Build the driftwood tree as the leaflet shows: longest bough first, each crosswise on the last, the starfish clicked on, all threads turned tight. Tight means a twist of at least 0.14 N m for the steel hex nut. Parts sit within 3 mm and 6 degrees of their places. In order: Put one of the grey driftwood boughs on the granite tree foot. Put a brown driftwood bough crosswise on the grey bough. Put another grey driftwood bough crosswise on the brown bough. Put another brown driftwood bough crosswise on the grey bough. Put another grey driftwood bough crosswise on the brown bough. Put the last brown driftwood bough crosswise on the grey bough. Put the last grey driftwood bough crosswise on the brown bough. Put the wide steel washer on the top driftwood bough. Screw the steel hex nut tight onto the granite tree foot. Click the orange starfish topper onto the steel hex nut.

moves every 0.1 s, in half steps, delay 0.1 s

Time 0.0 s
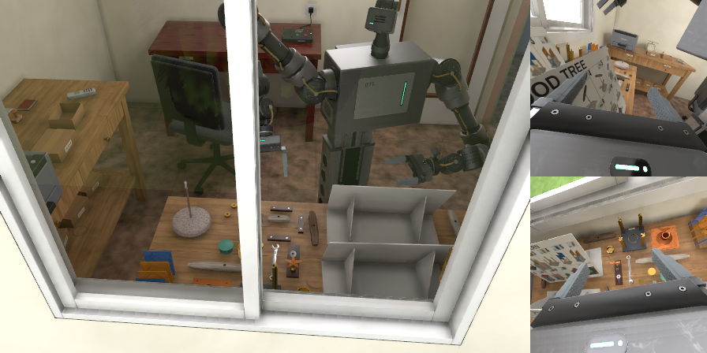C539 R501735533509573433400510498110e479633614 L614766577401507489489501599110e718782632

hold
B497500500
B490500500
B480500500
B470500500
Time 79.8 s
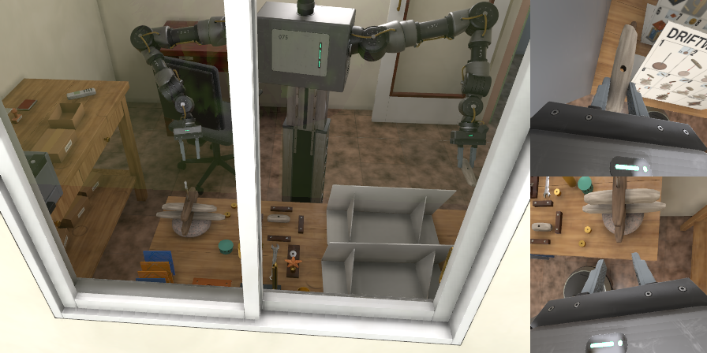C539 R425783621510584446402500482046e380692698 L678759580497586448400500507030e691655659

L401448473502524501500
L390470469500528500500
L385486468500526500500
L384494466500524500500
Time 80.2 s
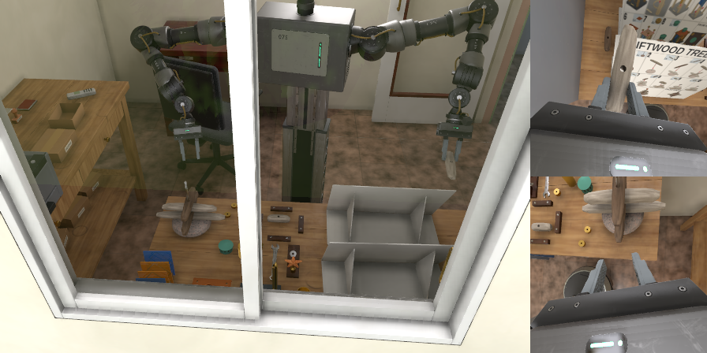C539 R425783620510584446402500482046e380692698 L657752575488586450403500524030e691655654

L384498466500524500500
L384498466499524502500
L385498468500522503500
L384498469502522501500
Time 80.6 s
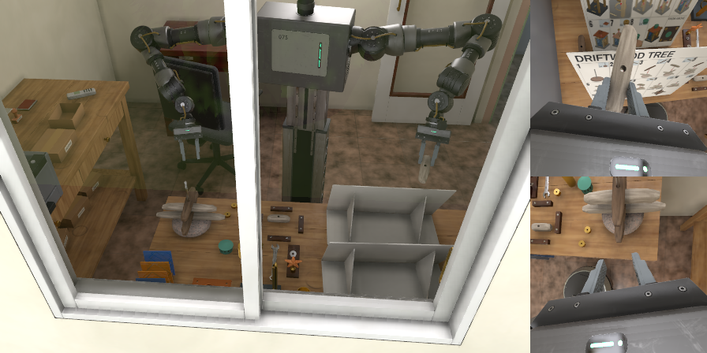C539 R425783620510584446402500482046e380692698 L634751568480586453408500539030e691667639

L382500468500522500500
L385500468500522500500
L385498468500522500500
L385498468500524500500e439586387
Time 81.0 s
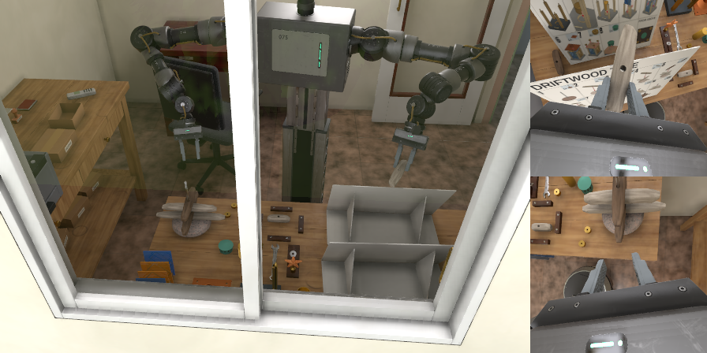C539 R425783620510584446402500482046e380692698 L614751563473586456414499551030e688682624

L384498469500524500500e424570386
L385498468500522500500e421544391
L390498471500522500500e420516401
L409498476498518499500e435496421
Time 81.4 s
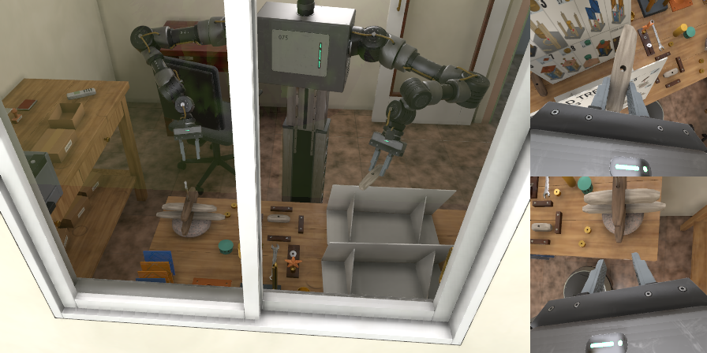C539 R425783620510584446402500482046e380692698 L589751556466586462425499566030e670696597

L434498483498514499500e454490446
L465498493e474494472
hold
hold
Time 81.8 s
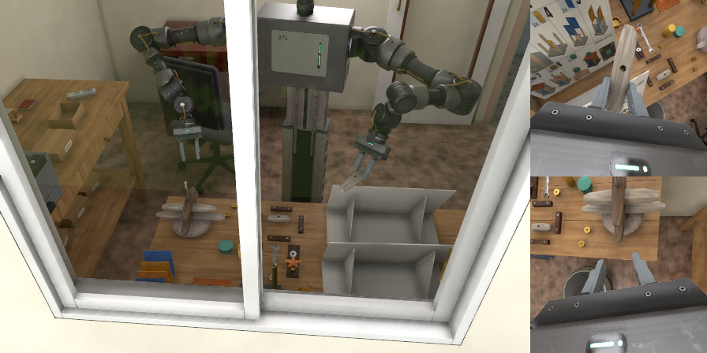C539 R425783620510584446402500482046e380692698 L579751554464586463429500570030e663695590

hold
hold
B504500496
B516500486
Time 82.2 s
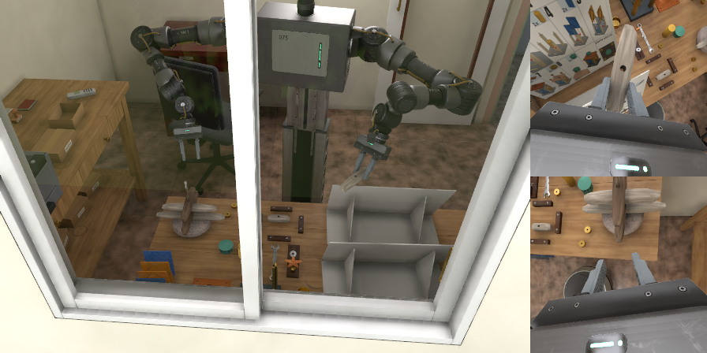C539 R425783620510583446402500482046e379692698 L579751554464586463429500570030e663695589

B532499471
R496504495 L496504489 B545498458
B551498453
B550498456
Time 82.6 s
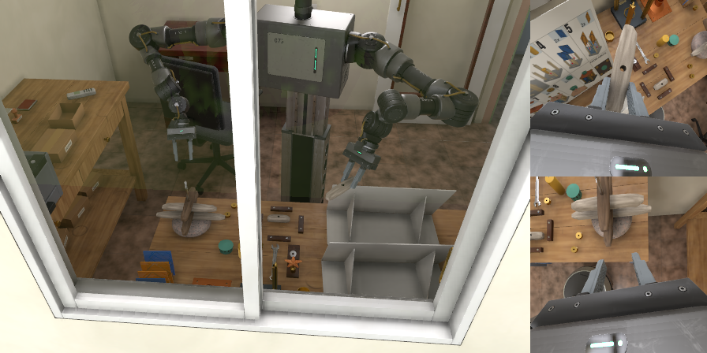C539 R413783617504584445400500492046e376692699 L560751534460586467436500577030e647695562

B541498463
B526499476
R506492510499500502500
L511494513
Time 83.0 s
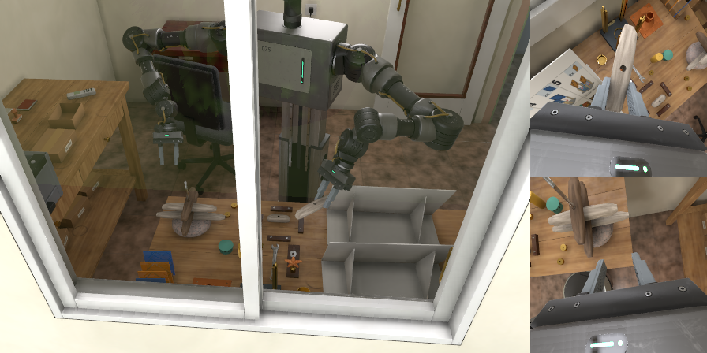C539 R403784614501584445400501500046e373692699 L544751521459586471442500582030e633695542

hold
hold
L496502495
hold
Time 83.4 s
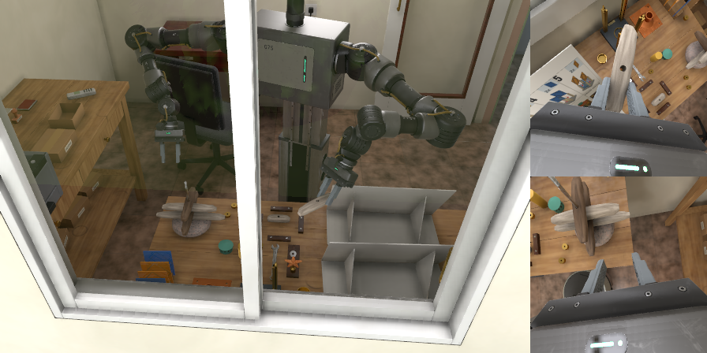C539 R405783615500584445400500499046e373692699 L546751522458586470442500581030e635695543

hold
R503498504
hold
hold
